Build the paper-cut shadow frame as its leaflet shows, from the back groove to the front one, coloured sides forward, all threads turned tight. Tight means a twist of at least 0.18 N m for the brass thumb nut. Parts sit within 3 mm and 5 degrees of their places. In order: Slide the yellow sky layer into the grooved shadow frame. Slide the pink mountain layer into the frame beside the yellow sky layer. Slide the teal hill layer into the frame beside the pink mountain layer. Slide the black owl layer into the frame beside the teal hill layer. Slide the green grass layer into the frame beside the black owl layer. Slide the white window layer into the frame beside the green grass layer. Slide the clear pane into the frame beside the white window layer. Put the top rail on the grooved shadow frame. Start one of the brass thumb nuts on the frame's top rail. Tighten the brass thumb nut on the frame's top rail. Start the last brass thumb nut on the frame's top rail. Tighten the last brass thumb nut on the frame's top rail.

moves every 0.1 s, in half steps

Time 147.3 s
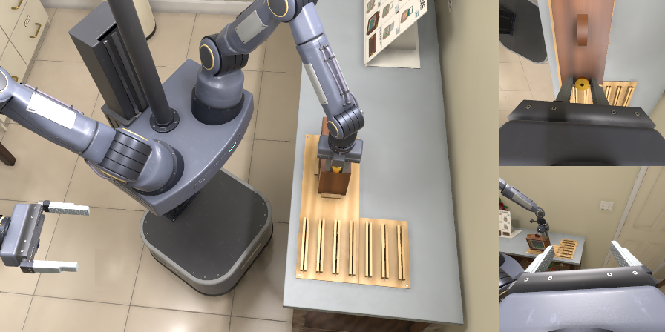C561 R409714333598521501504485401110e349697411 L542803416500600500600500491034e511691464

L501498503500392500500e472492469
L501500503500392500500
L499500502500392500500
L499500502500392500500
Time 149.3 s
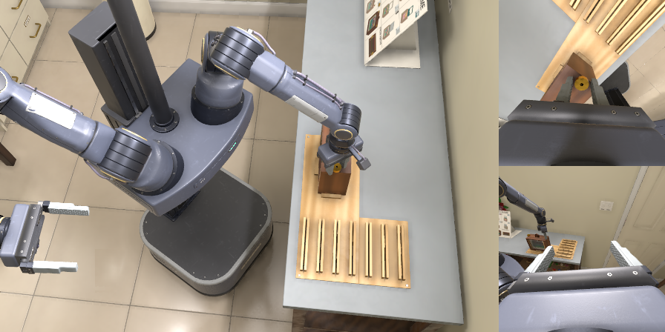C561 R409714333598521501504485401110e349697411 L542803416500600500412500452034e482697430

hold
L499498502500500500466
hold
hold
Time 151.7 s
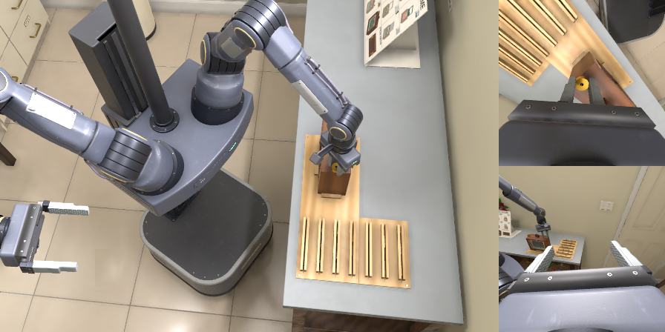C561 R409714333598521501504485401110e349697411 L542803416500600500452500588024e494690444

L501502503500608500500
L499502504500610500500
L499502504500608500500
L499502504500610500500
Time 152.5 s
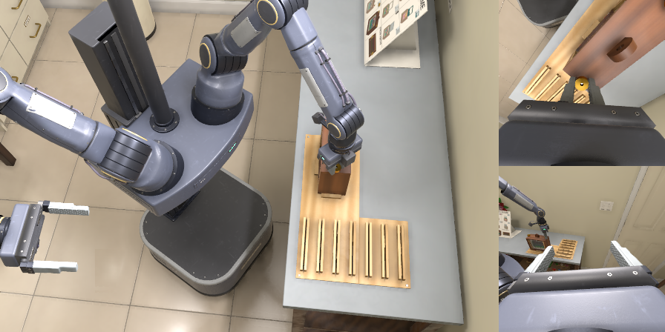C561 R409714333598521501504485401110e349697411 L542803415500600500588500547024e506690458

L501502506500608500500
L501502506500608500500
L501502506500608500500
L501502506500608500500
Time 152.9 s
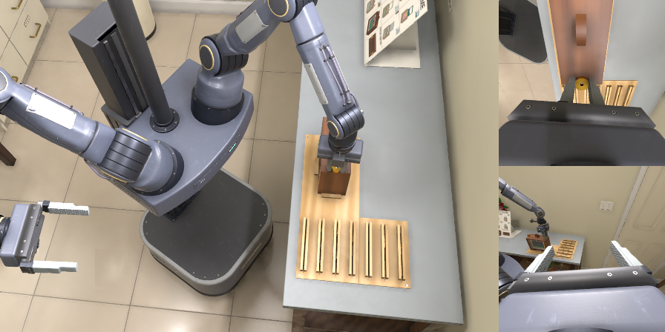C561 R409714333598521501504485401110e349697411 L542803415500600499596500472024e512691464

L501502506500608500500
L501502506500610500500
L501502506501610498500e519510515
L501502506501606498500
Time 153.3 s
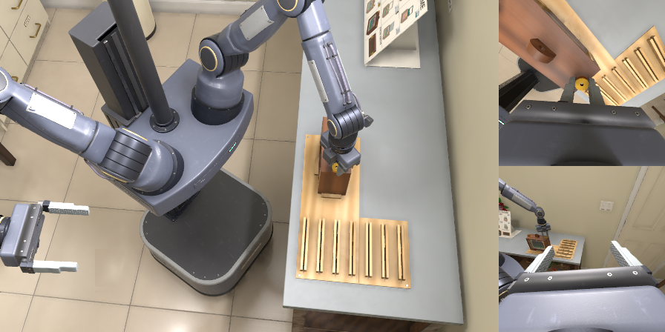C561 R409714333598521501504485401110e349697411 L542803416500600500547500412024e516693469

L501502506500606500500
L501502506500608500500
L502502504500608500500
L501502503500608500500
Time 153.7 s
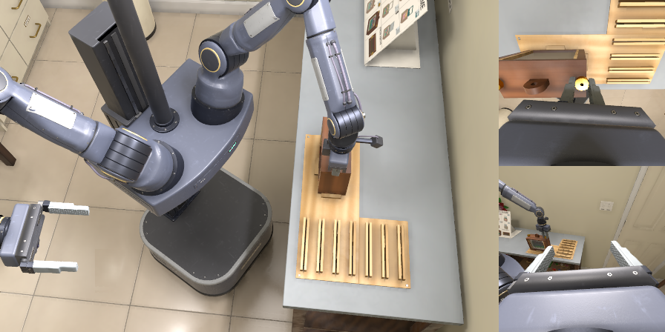C561 R409714333598521501504485401110e349697411 L543803416500600500471500404024e521696473

L501502503500606500500
L501502503500608500500
L501502503500602500510
L501502503500564500500
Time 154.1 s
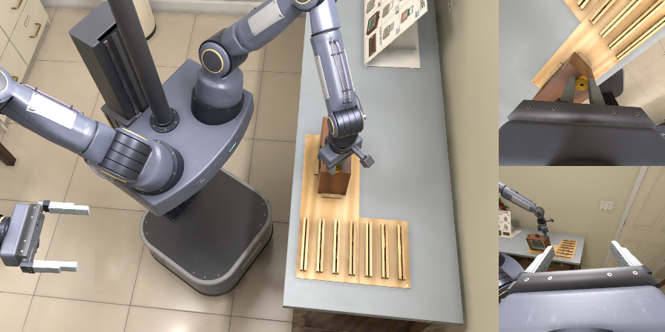C561 R409714333598521501504485401110e349697411 L543803416500600500414500448024e525699477

L501502503500526500500
hold
hold
hold
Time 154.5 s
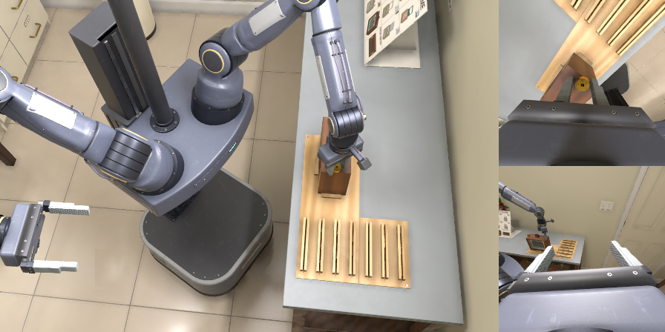C561 R409714333598521501504485401110e349697411 L543804416500600500412500452034e526699477

L498498503500492500500
L499498502500456500500
L499500502500416500500
L499500502500396500500
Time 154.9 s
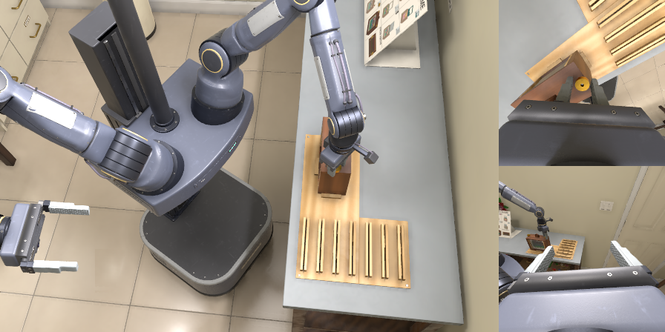C561 R409714333598521501504485401110e349697411 L543804416500600500437500422034e524698476

L499500502500390500500
L501498503500390500500
L501498503500392500500e475482476
L499498502500392500500
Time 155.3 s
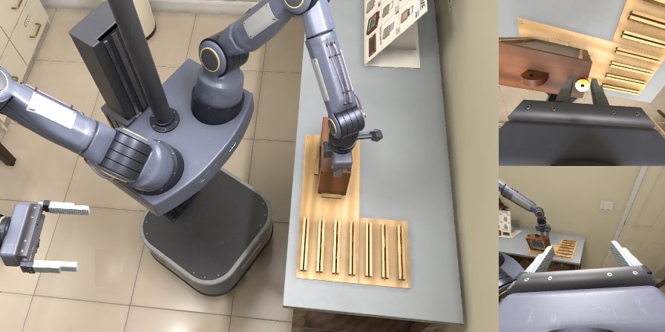C561 R409714333598521501504485401110e349697411 L543804416500600500502500400034e520695472

L499498502501394498500
L499500502501392498500
L499500502500390500500
L499498502500394500500
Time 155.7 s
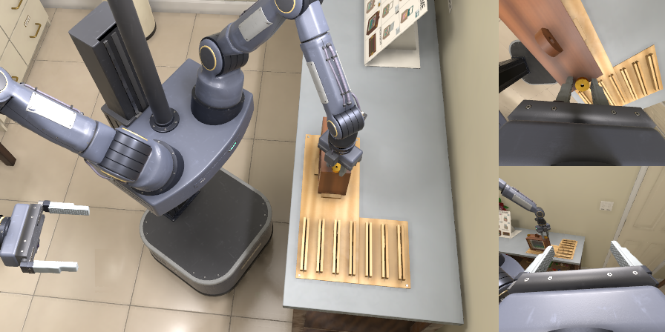C561 R409714333598521501504485401110e349697411 L543804416500600500578500438034e515692467

L501498503500392500500
L501498503500392500500
L499500502500392500500
L499500502500394500500
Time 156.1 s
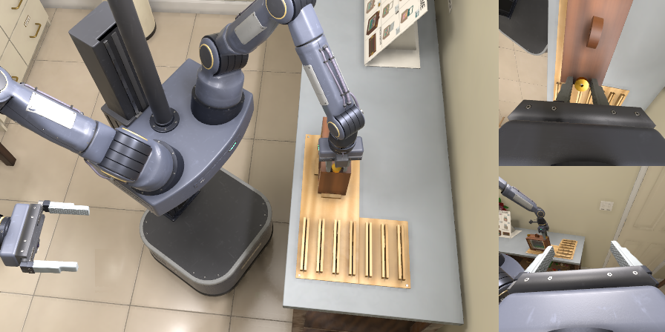C561 R409714333598521501504485401110e349697411 L543804416500600500600500502034e510691462

L499500502500392500500
L501500503500392500500e470494470
L499498502500392500500
L499498502500394500500
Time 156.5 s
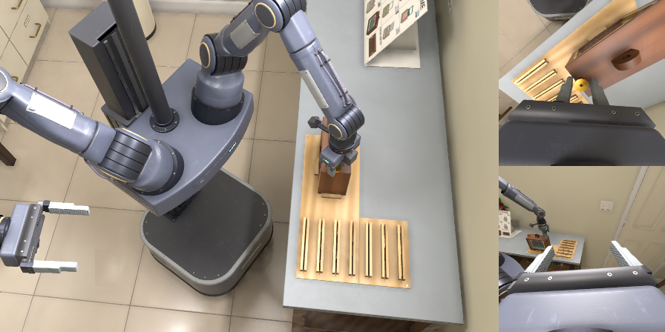C561 R409714333598521501504485401110e349697411 L543803416500600500562500578034e505690456

L499500502500392500500
L501500503500392500500
L501498503500392500500
L501498503500394500500
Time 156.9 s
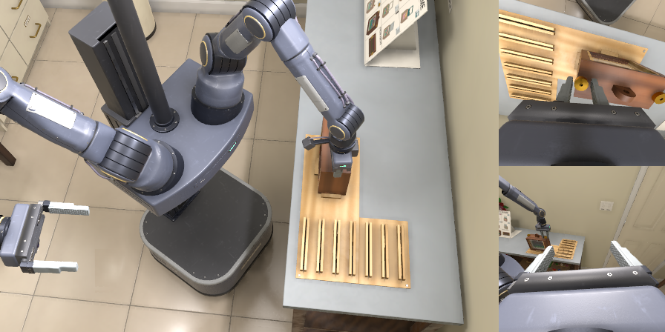C561 R409714333598521501504485401110e349697411 L543804416500600500489500599034e499690450

L499500502500394500500
L499500502500392500500
L499500502500392500500
L501500503500392500500e463514458
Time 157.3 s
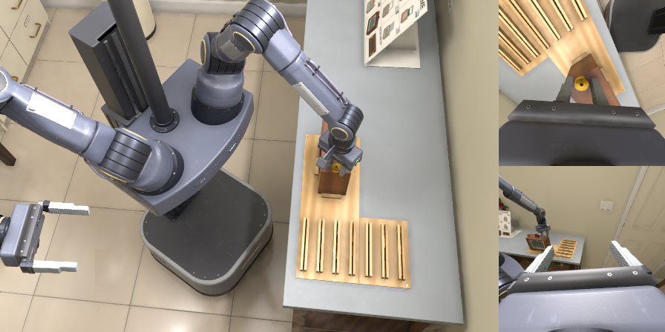C561 R409714333598521501504485401110e349697411 L543804416500600500428500569034e493691443

L501500503501394498500
L501498503501390498500
L499498502498392499500
L501500503498390499500
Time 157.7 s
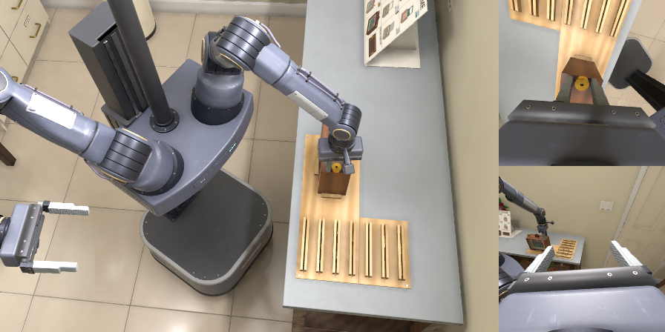C561 R409714333598521501504485401110e349697411 L543804416500600500401500489034e485695434

L501500503500402500500
L501500503500436500500
L499500502500476500500
hold
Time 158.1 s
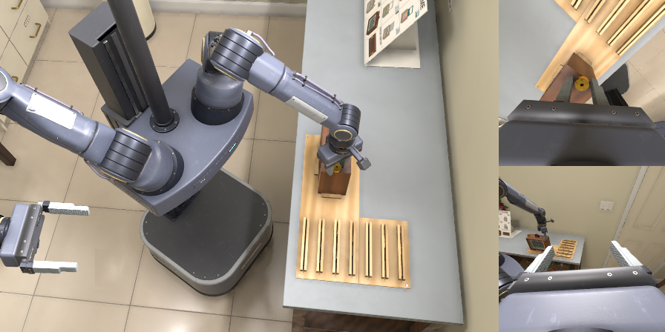C561 R409714333598521501504485401110e349697411 L543804416500600500412500452034e482698429

L501498503500500500466
hold
hold
hold
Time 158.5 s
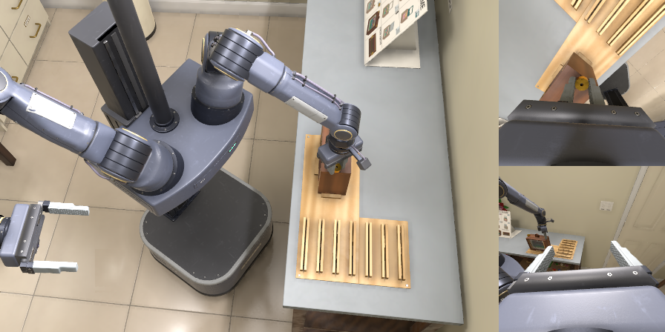C561 R409714333598521501504485401110e349697411 L543804416500600500412500452024e481698429

hold
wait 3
L501500503500544500500
L501500503500588500500
L501500503500608500500
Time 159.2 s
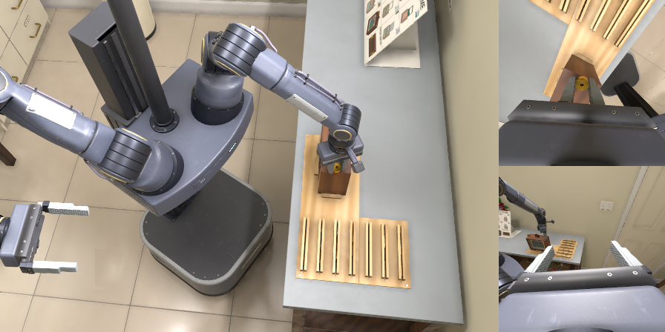C561 R409714333598521501504485401110e349697411 L543804416500600500404500471024e484696432

L501500503500608500500
L501500503499608502500
L501500503499606502500
L499500502500606500500
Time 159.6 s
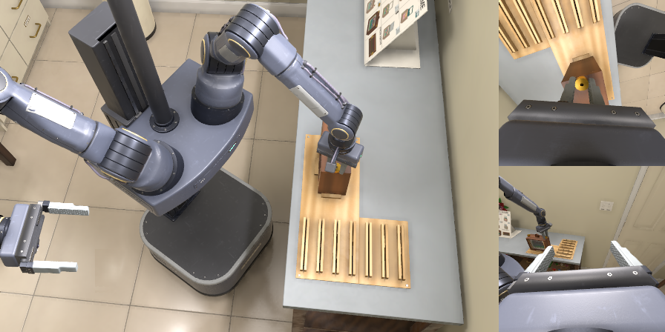C561 R409714333598521501504485401110e349697411 L543804416500600500417500555024e491692441

L499500502500608500500
L499500502499608502500
L498500503499608502500
L498500503500608500500
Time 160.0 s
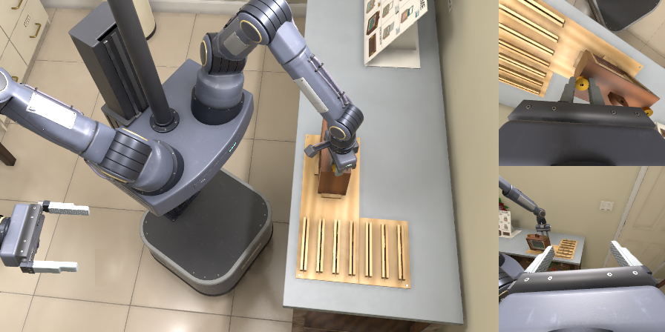C561 R409714333598521501504485401110e349697411 L543804416500600500480500598024e498690449

L499500504500608500500e527498528
L499500504502608501500
L501500503502608501500
L499500504500608500500
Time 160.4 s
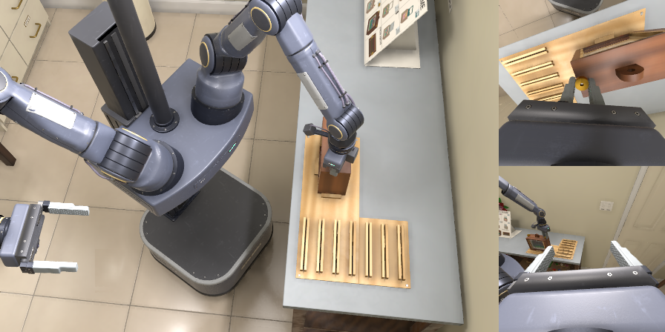C561 R409714333598521501504485401110e349697411 L543804416500600500555500583024e503689455

L499500504500608500500
L499500504500608500500
L499500504500608500500
L501500506500608500500
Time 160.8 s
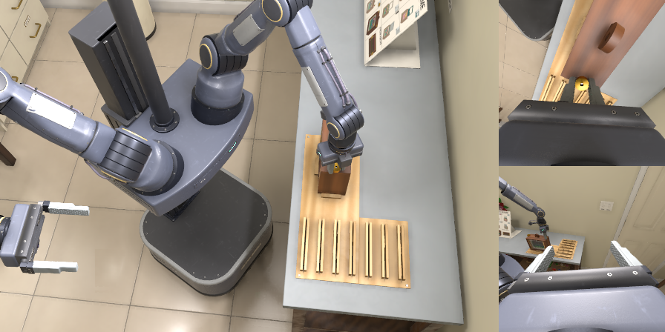C561 R409714333598521501504485401110e349697411 L542804415500600500598500520024e509690461

L501500506500608500500
L502500504500610500500
L502500504500608500500
L501500506500606500500
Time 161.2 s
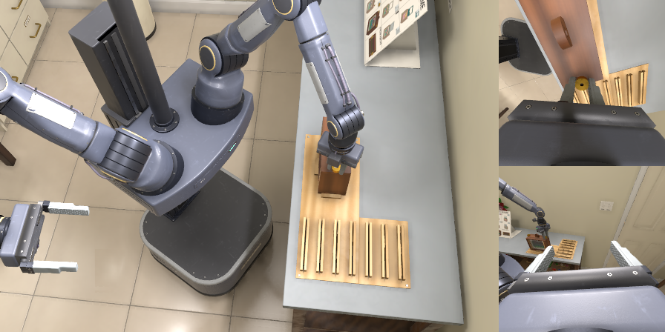C561 R409714333598521501504485401110e349697411 L542804415500600500588500452024e515692466

L501500506500606500500e518508517
L501500506500610500500
L501500506501610498500
L502500504501606498500
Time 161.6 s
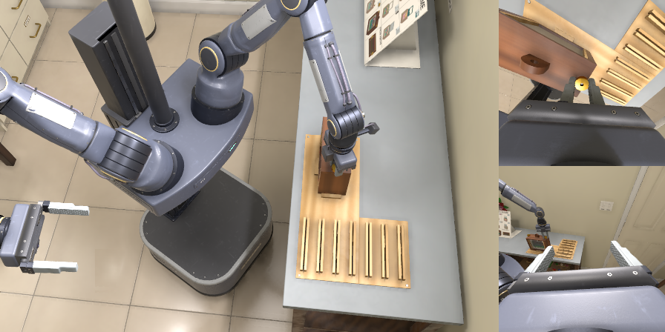C561 R409714333598521501504485401110e349697411 L542804416500600500520500402024e519694470

L502500504500608500500
L501500503500606500500
L501500503500606500500
L501500503500608500500
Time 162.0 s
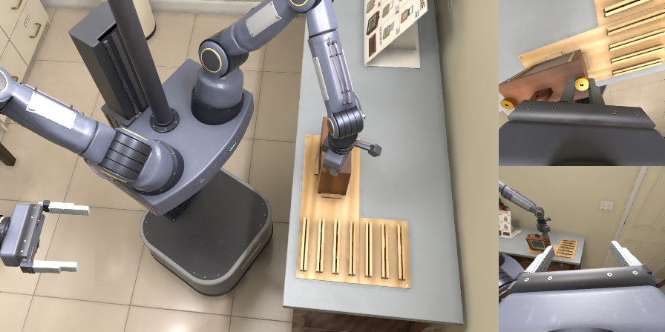C561 R409714333598521501504485401110e349697411 L542804416500600500444500417024e523697475

L501500503500600500510
L501500503500564500500
L501500503500524500500
hold
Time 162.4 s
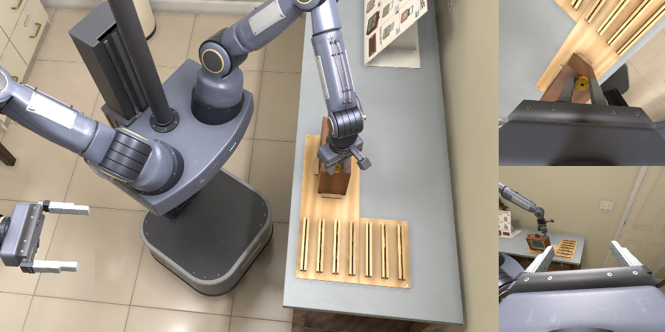C561 R409714333598521501504485401110e349697411 L543804416500600500412500452034e526699477

L499500502500492500500
L499500502500454500500
L499498502500416500500
L499498502500396500500
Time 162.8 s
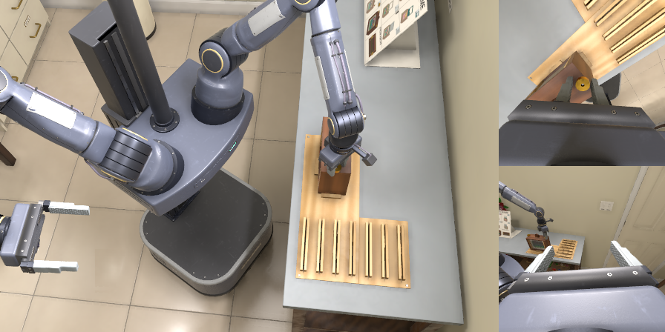C561 R409714333598521501504485401110e349697411 L543804416500600500431500428034e525698476

L499498502500392500500
L499500502500392500500
L499500502500392500500
L499498502500392500500
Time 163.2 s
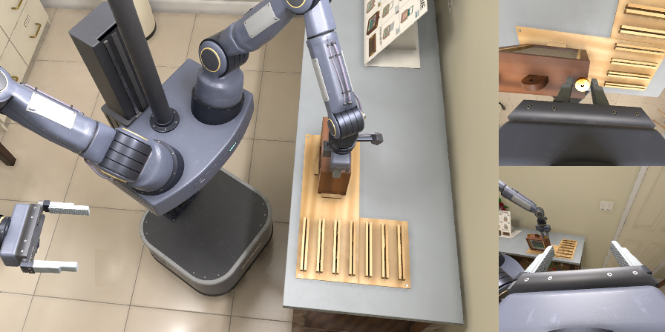C561 R409714333598521501504485401110e349697411 L543804416500600500502500400034e521695472

L499498502500392500500e473484475
L499498502500390500500
L499498502500392500500
L501500503500392500500
